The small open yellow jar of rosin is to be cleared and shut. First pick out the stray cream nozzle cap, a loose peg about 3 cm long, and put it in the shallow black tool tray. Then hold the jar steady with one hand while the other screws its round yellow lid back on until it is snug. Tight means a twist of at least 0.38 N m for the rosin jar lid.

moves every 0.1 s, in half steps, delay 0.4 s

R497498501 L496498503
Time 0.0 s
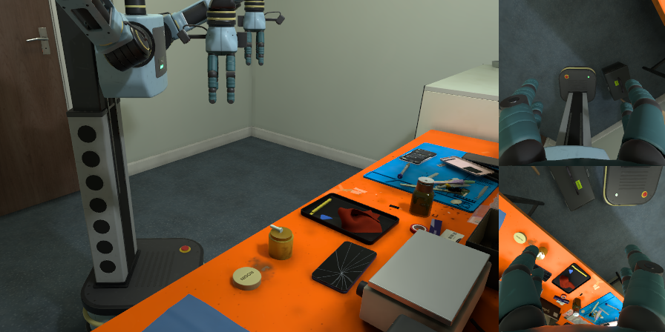C523 R486543462500600500496500600112t519434631i519566631m481566631r481434631e410483454 L505537558500600500504500400112t519566631i519434631m481434631r481566631e479495629

hold
R497498492501494498500
R496500478503484495500 L499500502
R494502456505472491500e480536478
R492506439507460488500e475554471
R491516423507446486500e472570463
R490528416506432485500e479584459
R493544415504416484500e484596458
R499558420502402483500e497606458
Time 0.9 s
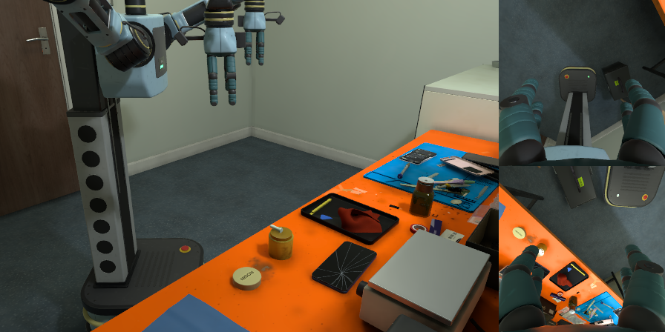C523 R486543457503600502487498599112t519434631i519566631m481566631r481434631e408485453 L505537558500600500504500400112t519566631i519434631m481434631r481566631e479495629

R510572430499390484500e514610460
R521580443497380485500e533610463
R534580457491372486500e553602469
R544574469487368486500e563590475
R551562477483368489500e573568482
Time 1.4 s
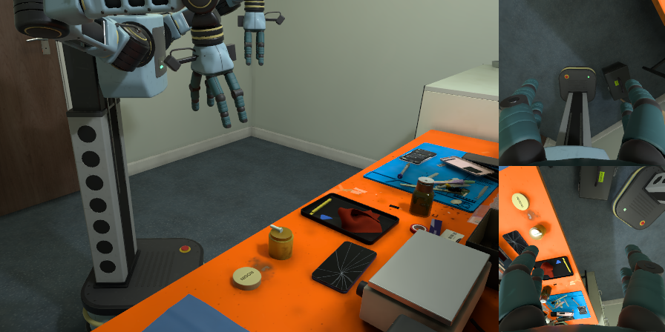C523 R485550441510599511439497579112t519434631i519566631m481566631r481434631e404502445 L505537558500600500504500400112t519566631i519434631m481434631r481566631e479495629

R554546483480372491500e576552488 Le500498496
R555530486477378497500e575532495
R549514488476390499500e569518498
R543502487477406501500e561508500 Le502504496
R534496486481424501500
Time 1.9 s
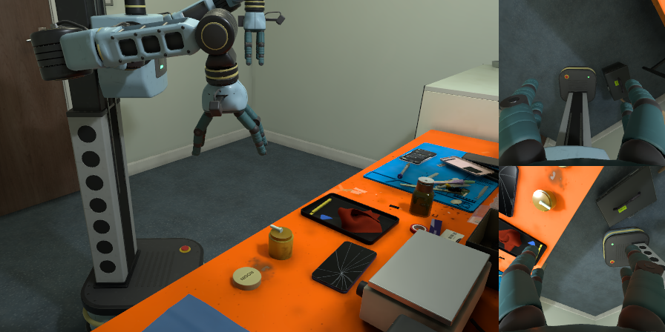C523 R493565433508599515400507504112t519434631i519566631m481566631r481434631e412521439 L505537558500600500504500400112t519566631i519434631m481434631r481566631e479495629

R524490488483444502500
R513492493488464501500
R506494497493482501500
hold
hold
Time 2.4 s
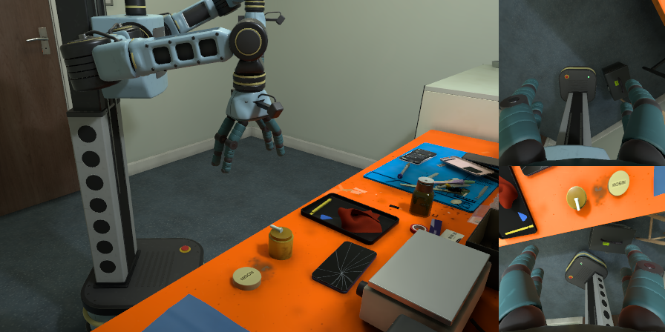C523 R501568430501600505418504443112t519434631i519566631m481566631r481434631e426525438 L505537558500600500504500400112t519566631i519434631m481434631r481566631e479495629

hold
hold
hold
R496498503
R495496504
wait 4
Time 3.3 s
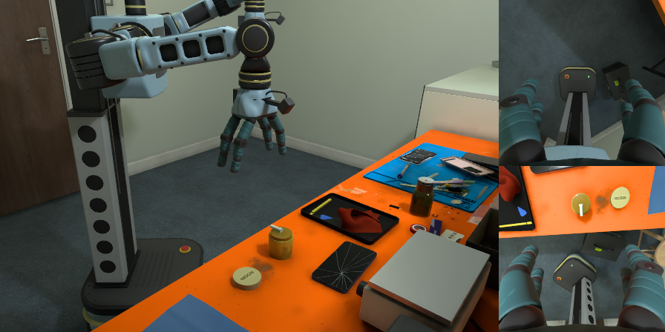C523 R503567428500600500428500430112t519434631i519566631m481566631r481434631e428525439 L505537558500600500504500400112t519566631i519434631m481434631r481566631e479495629

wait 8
Rt500501500i500499500m500499500r500501500
R500500500t500512500i500488500m500488500r500512500
R501504498
R505508496t500511500i500489500m500489500r500511500
R506514492t500511499i500490499m500490499r500510499
R510518489t500511497i500489499m500489499r500511499
R514524487t500511491i500489494m500489494r500511494
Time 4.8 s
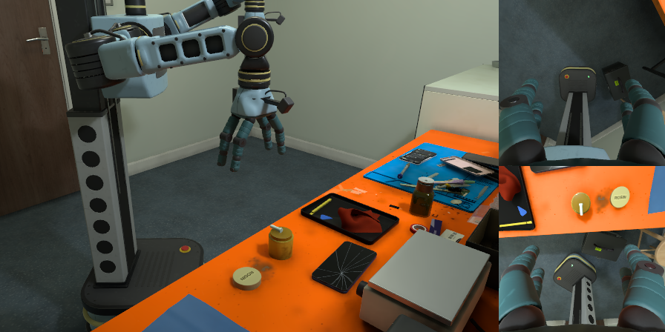C523 R503567428500600500428500430109t519438632i519563632m481563632r481437632e428525439 L505537558500600500504500400112t519566631i519434631m481434631r481566631e479495629

R515528485t500517483i500487487m500487487r500513487
R517532484t500515485i500484483m500484483r500516483
R518536483t500511488i500487485m500487485r500513485
R518538483t500508493i500490489m500490489r500510489
R516538483t500507496i500492493m500492493r500508493
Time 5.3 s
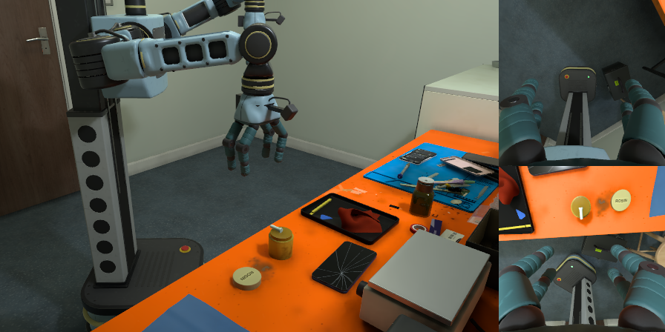C523 R505570427500600500428500430071t519458628i519544630m481544630r481456630e430525439 L505537558500600500504500400112t519566631i519434631m481434631r481566631e479495629

R514538487t500508499i500492497m500492497r500508497
R512534490t500505500i500492499m500492499r500508499
R509534491t500506498i500494497m500495497r500505497
R506532492t500501500i500497500m500497500r500503500
R506534494
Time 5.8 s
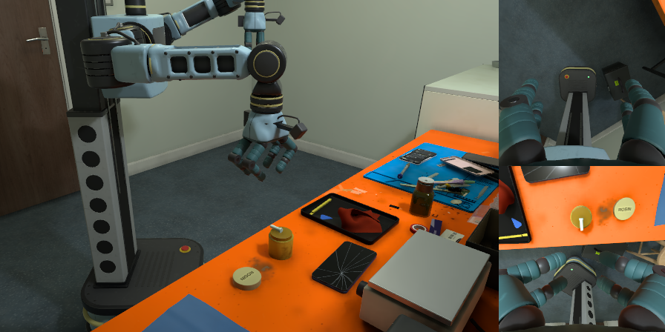C523 R509577423499600501428500430035t519476610i519527611m481527611r481473611e434525439 L505537558500600500504500400112t519566631i519434631m481434631r481566631e479495629

R503534495m500499501r500501501e512498502
R504532497e510498503
R501528498e508498502
R500524500e506502501
R500516500e504502500
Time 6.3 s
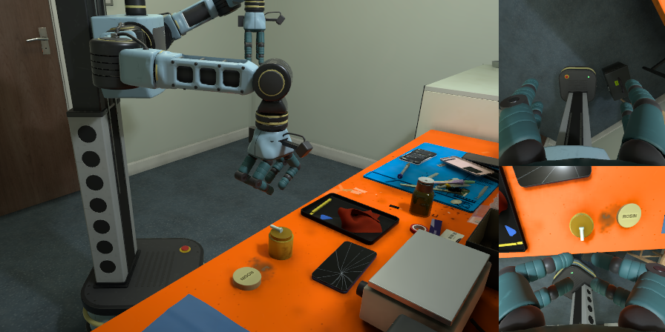C523 R511585421499600500428500430019t519483609i519518609m481518609r481482609e437525440 L505537558500600500504500400112t519566631i519434631m481434631r481566631e479495629

R499510502e504502500
R499506502e503500499
Re504500502
hold
hold
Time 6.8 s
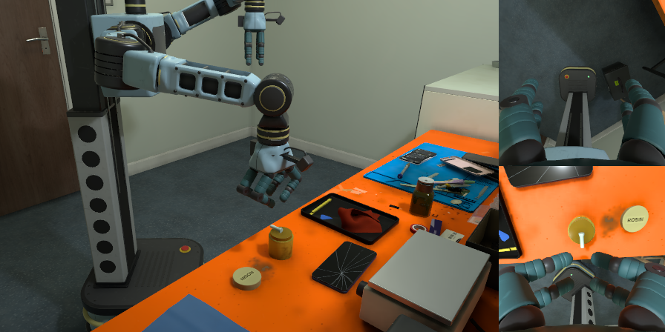C523 R512591420500600500428500430019t519482609i519518609m481518609r481482609e439525440 L505537558500600500504500400112t519566631i519434631m481434631r481566631e479495629

hold
R497512501500496500500
R498526499498492499500
R499544497498490499500
R499552497498488499500
R499550497500490500500
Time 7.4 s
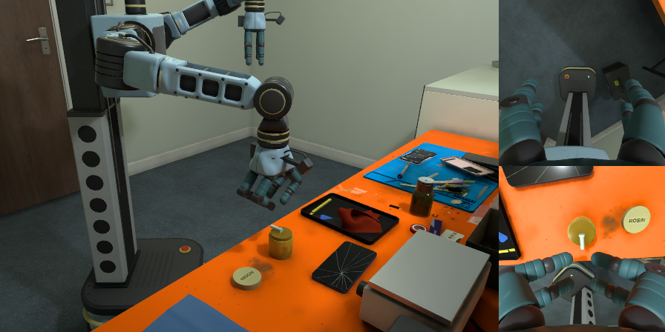C523 R512592420500600500428500430019t519482609i519518609m481518609r481482609e439525440 L505537558500600500504500400112t519566631i519434631m481434631r481566631e479495629

R498540499
R498530499
R499522502
R499516502
hold
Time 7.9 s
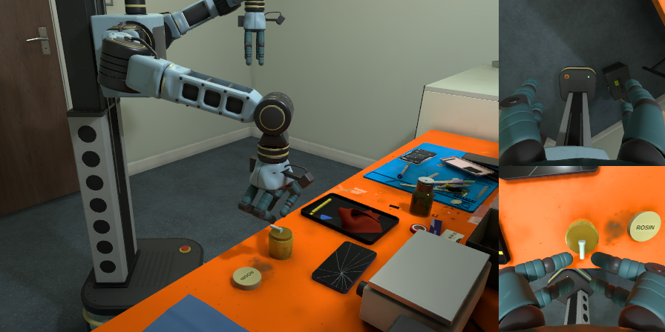C523 R512600419500600500433500426019t519482609i519518609m481518609r481482609e441527441 L505537558500600500504500400112t519566631i519434631m481434631r481566631e479495629

hold
hold
hold
Rt500505500i500495500m500495500r500505500
hold
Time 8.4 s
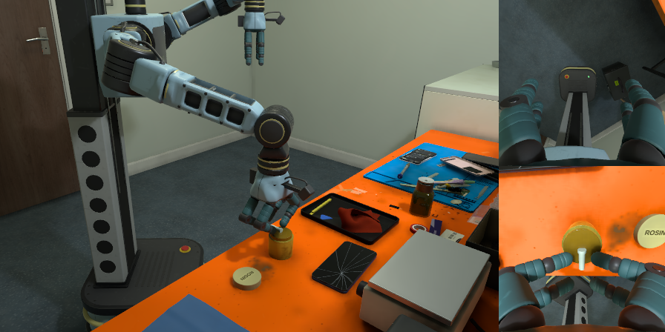C523 R513605419500600500434500425019t519483609i519518609m481518609r481482609e442528441 L505537558500600500504500400112t519566631i519434631m481434631r481566631e479495629

Rt500505500i500495500m500495500r500505500
Rt500505500i500495500m500495500r500505500
Rt500505500i500495500m500495500r500505500
Rt500505500i500495500m500495500r500505500
Rt500499500i500500501m500495500r500505500
Rt500500499i500499500m500499500r500501500
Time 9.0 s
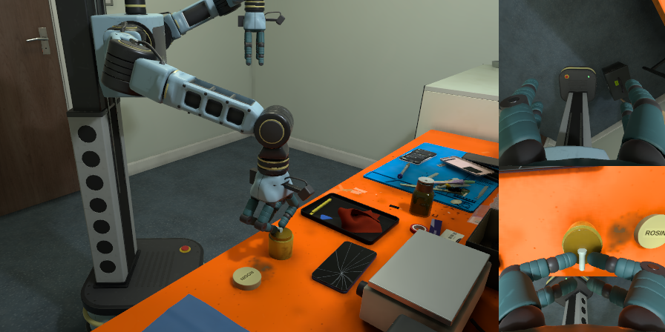C523 R513605419500600500434500425010t519488609i519513609m481513609r481487609e442528441 L505537558500600500504500400112t519566631i519434631m481434631r481566631e479495629

Rt500502498i500497497m500498497r500502497
Rt500504498i500496497m500497497r500503497
R497496501
R496490503
R497484501i500497499
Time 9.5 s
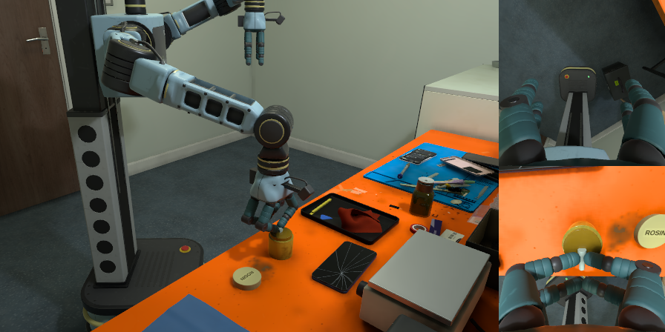C523 R513605419500600500434500425003t519491609i519510609m481507609r481493609e442528441 L505537558500600500504500400112t519566631i519434631m481434631r481566631e479495629

R499476502i500497499
R499466502t500502499m500497498r500503498
R498458504i500496498m500496498r500504498
R496462503t500503498i500495497m500496497r500504497
R496474503t500504498m500495497r500505497
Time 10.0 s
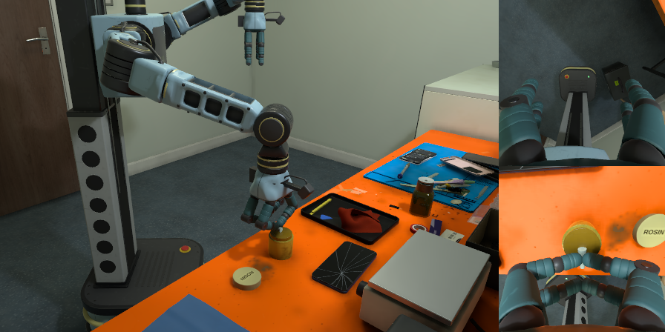C523 R512604419500600500434500425000t519493608i519508608m481506608r481494608e442527441 L505537558500600500504500400112t519566631i519434631m481434631r481566631e479495629

R497486501i500494496m500495496r500505496
Ri500493495m500494496r500506496
Rt500505497
hold
R500496504500502500500
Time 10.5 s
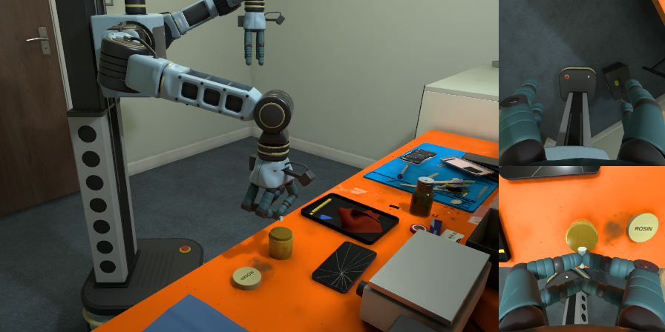C523 R512598419500600500434500425000t519493608i519508608m481506608r481494608e440526441 L505537558500600500504500400112t519566631i519434631m481434631r481566631e479495629

R510494515501512498500
R524490526501524498500
R548486550504546497500
R570486569505566498500
R586490586508582497500
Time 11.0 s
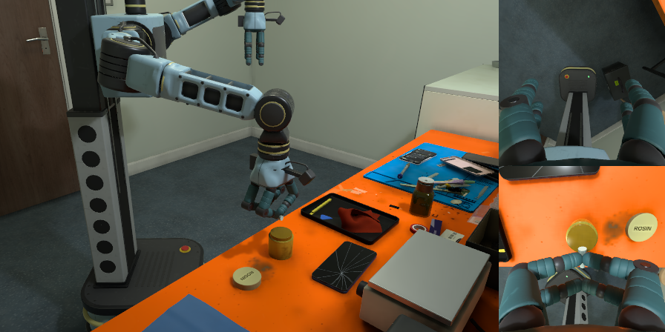C523 R513597419500600500433500426000t519494609i519508609m481506608r481494607e440526441 L505537558500600500504500400112t519566631i519434631m481434631r481566631e479495629

R596498596508590497500
R599504600509594496500
R601508601509596496500
R600510602509598496500
R599512600509598496500
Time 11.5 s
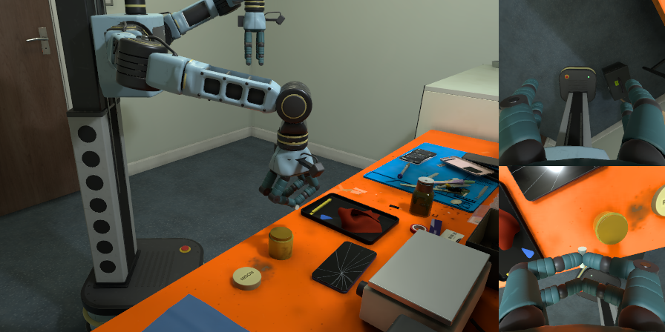C523 R525595430501600503410503456000t519494609i519508609m481506608r481494608e448526443 L505537558500600500504500400112t519566631i519434631m481434631r481566631e479495629

R594518595509598496500
R586526586509592496500
R564546568506566497500
R541562547
R521568525501516498500
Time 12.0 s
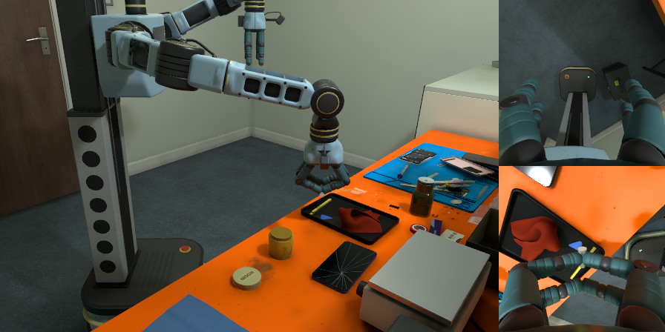C523 R543597448506600506401505514000t519494609i519508609m481506608r481494608e465528453 L505537558500600500504500400112t519566631i519434631m481434631r481566631e479495629

R508564511
R501552503
R497538501
R497522501
R496510503
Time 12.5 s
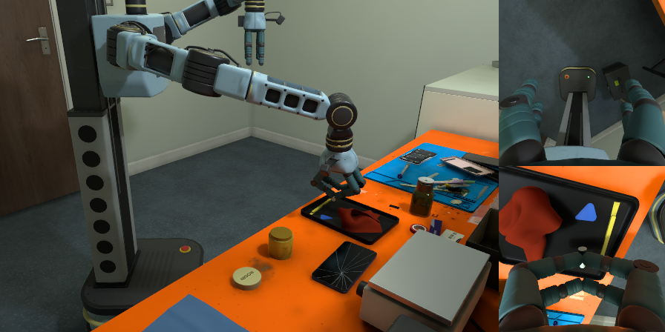C523 R556607460510599507416504553000t519494609i519508609m481506608r481494608e476534466 L505537558500600500504500400112t519566631i519434631m481434631r481566631e479495629

R496502503498500499500
hold
hold
hold
Rt500502498i500496497m500497498r500503498
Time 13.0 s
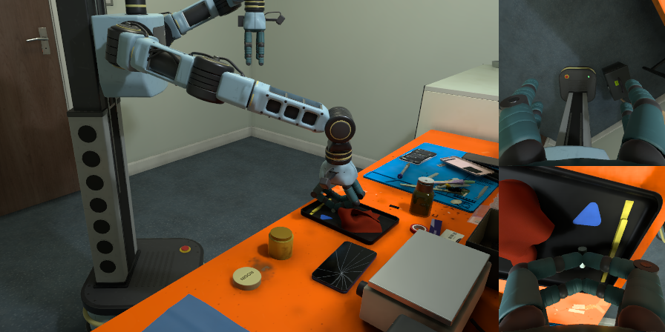C523 R557615461510599507416505554000t519494609i519508609m481506608r481494608e478538470 L505537558500600500504500400112t519566631i519434631m481434631r481566631e479495629

Rt500499500i500499500m500499500r500499500
Rt500498500i500502500m500502500r500498500
Rt500496500i500505500m500504500r500496500
Rt500492500i500508500m500508500r500493500
Rt500493500m500508500r500493500
Rm500506501r500494501
hold
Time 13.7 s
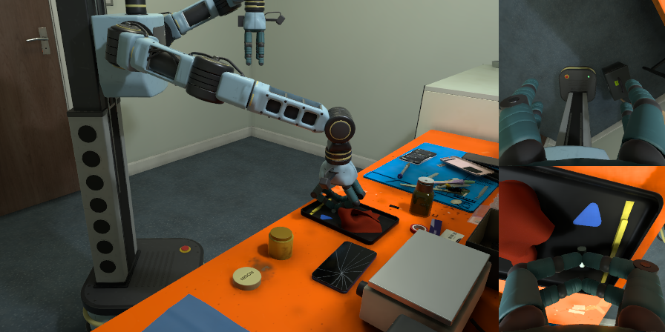C523 R557615460510599507416505554000t519493609i519508609m481506608r481493608e478538470 L505537558500600500504500400112t519566631i519434631m481434631r481566631e479495629

R496492503499500502500
R496480503
R495460502495500504500
R492438503494500508500
R486422504492500511500
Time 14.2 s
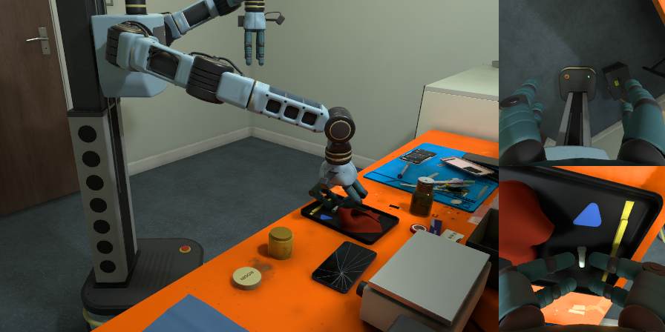C523 R557615460510599507416505554015t519485609i519516609m481515609r481485609e478538470 L505537558500600500504500400112t519566631i519434631m481434631r481566631e479495629

R479416505491500513500
R475424505493500512500e496456486
R478440504494500511500
R482460504
R489478503
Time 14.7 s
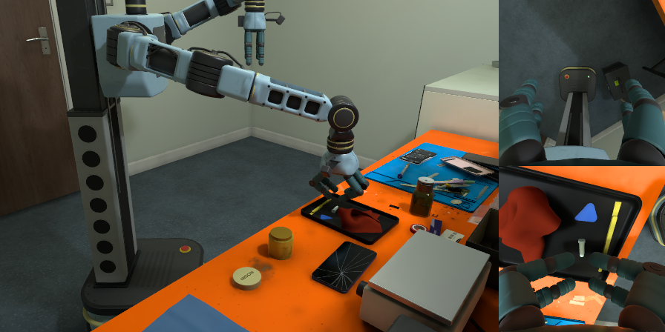C523 R556607460507600504416504554015t519484609i519516609m481516609r481484609e478534469 L505537558500600500504500400112t519566631i519434631m481434631r481566631e479495629

hold
R496494503
hold
hold
Rt500499501i500501501
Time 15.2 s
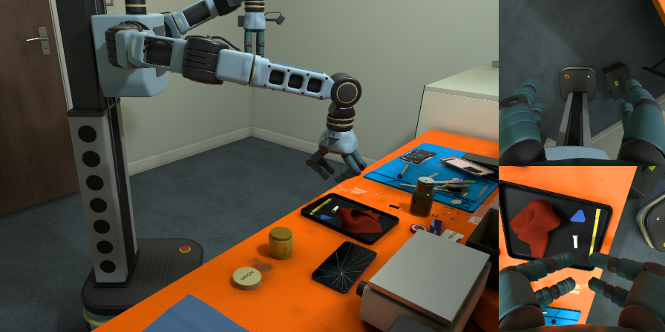C523 R553596461501600500416501554015t519484609i519516609m481516609r481484609e477527466 L505537558500600500504500400112t519566631i519434631m481434631r481566631e479495629

Rt500494508i500506508m500506508r500494508
Rt500480518i500521519m500521519r500479519
Rt500464521i500538522m500539522r500462522
Rt500460513i500539515m500539515r500461515
Ri500531504m500531504r500469504
Rt500485499m500517499
hold
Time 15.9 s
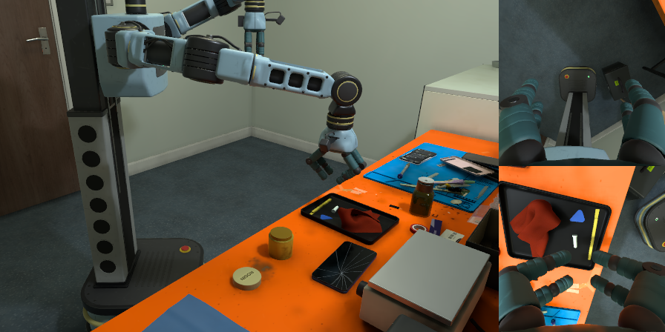C523 R553596461500600500416500554030t519476619i519523617m481522618r481477618e477527466 L505537558500600500504500400112t519566631i519434631m481434631r481566631e479495629

hold
R489494492500484500500t500506500i500494500m500494500r500506500 L496502495492510489500t500494500i500506500m500506500r500494500
R480490478499464502500t500512500i500488500m500488500r500512500 L496506486485522476500t500488500i500512500m500512500r500488500
R467482460499436502500t500512500i500488500m500489500r500512500 L497510476475538462500t500488500i500512500m500512500r500488500
R456478447498414499500t500511500i500489500m500489500r500511500 L497512467467550451500t500489500i500511500m500511500r500489500
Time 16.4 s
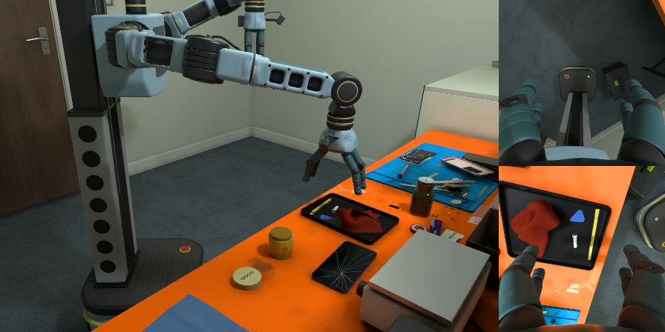C523 R553596461500600500416500554112t519434631i519565631m481565631r481435631e477527466 L505537558500600500504500400112t519566631i519434631m481434631r481566631e479495629

R450476440500400500500t500511500i500489500m500489500r500511500 L497514462460558443500t500489500i500511500m500511500r500489500
R448478436500392500500t500511500i500489500m500489500r500511500 L498516461458562439500t500489500i500511500m500511500r500489500
R450478437500390500500t500505500i500496500m500495500r500504500 L498518461457564436500t500498500i500504500m500504500r500496500
R450482437500388500500t500508500i500488500m500488500r500513500 L498518461458564437500t500487499i500521499m500521499r500479499
R448484436500388500500t500503500i500496500m500497500r500504500 L498518461458564437500t500498500i500503500m500503500r500497500
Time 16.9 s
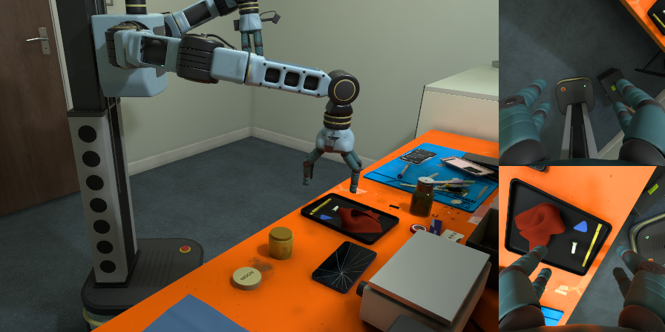C523 R549594456500600500404500528089t519448631i519552631m481553631r481448631e473526461 L505539554515598488487490401089t519552631i519447631m481447631r481553631e479496635

R445484433499388502500m500498500 L499520459458564437500t500484498i500521497m500521497r500479497
R442486426499388502500 L499520459457564436500t500503500i500495500m500495500r500505500
R437490422499388502500 L499522459456564438500
R436496421500388500500 L500522457453558439500
R439500423500388500500 L500524453449550442500
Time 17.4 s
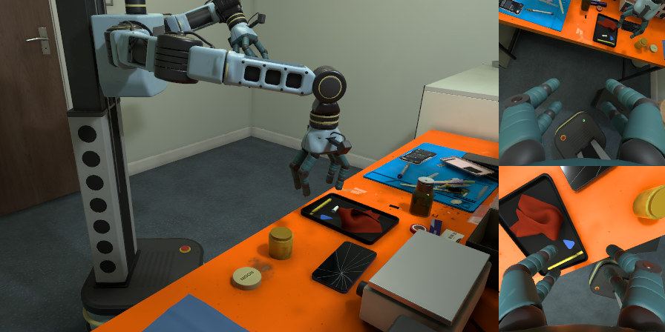C523 R540590444500600500407500462064t519460631i519540632m481541632r481460632e463525452 L506542546539580454445480419060t519539631i519463632m481463632r481537632e478504649

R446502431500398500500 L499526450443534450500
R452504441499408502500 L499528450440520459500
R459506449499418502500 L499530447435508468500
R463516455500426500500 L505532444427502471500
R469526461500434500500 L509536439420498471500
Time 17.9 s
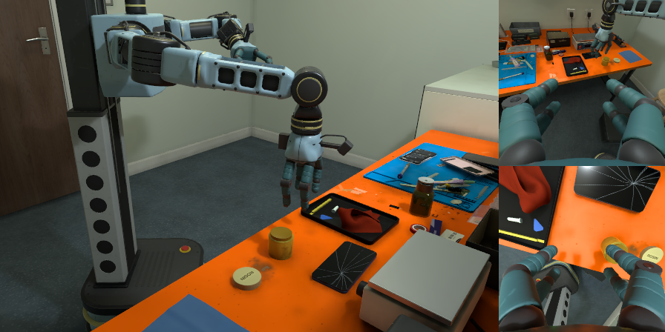C523 R527589427500600500467500406064t519460631i519540631m481540632r481460631e453525446 L507545535537540416410494457064t519540631i519460632m481460632r481540632e478522657

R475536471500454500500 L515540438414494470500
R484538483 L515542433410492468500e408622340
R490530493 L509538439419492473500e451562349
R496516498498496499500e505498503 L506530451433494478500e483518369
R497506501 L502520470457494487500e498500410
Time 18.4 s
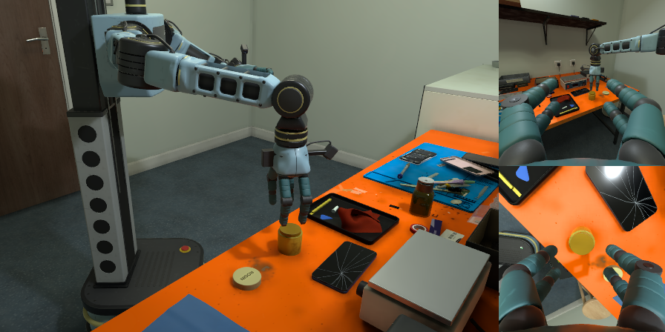C523 R519591417500600500524500403064t519460631i519540631m481540632r481460631e448526444 L507549522531491405405501469065t519541631i519459632m481459632r481541631e467566647

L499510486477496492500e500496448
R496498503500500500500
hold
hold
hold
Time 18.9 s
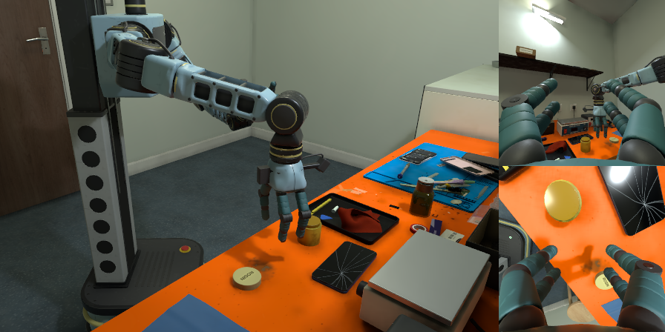C523 R518597414500600500535500406064t519460631i519540631m481540632r481460631e448527443 L509554511527442424406501466065t519541631i519459632m481459632r481541631e457581621

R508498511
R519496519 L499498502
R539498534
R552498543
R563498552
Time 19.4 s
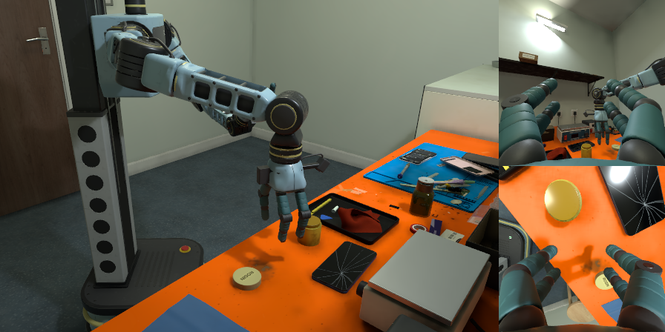C523 R518597414500600500535500406064t519460631i519540631m481540632r481460631e448527444 L509555511527438426406500465065t519541631i519459632m481459632r481541631e457581618

R565498552
R555498545501500498500
R540498535
R522498523
hold
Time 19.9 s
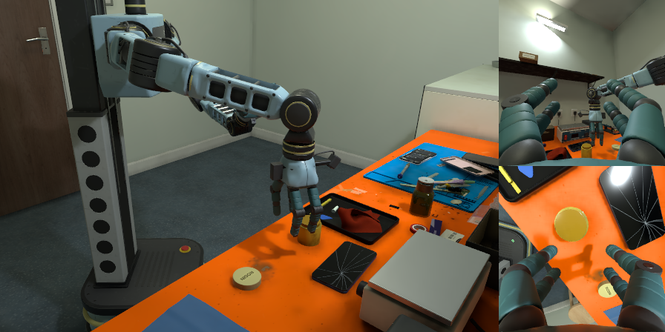C523 R525597420500600500535500406064t519460631i519540631m481540632r481460631e455527447 L509555511527438426406500465065t519541631i519459632m481459632r481541631e457580618

hold
R498498504500500500500
hold
hold
hold
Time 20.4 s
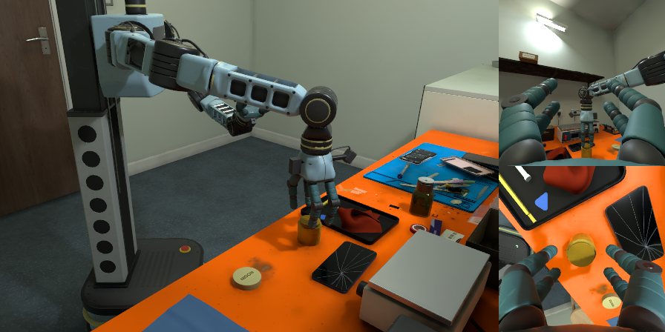C523 R534597426500600500535500406064t519460631i519540631m481540632r481460631e462528452 L509555511527438426406500465065t519541631i519459632m481459632r481541631e457581618

R497510501t500505500i500496500m500496500r500504500
R499524502
R499536502t500505500i500495500r500505500
R498538504t500505500i500495500m500496500r500505500
R498526504498500499500t500505500i500495500m500495500r500505500
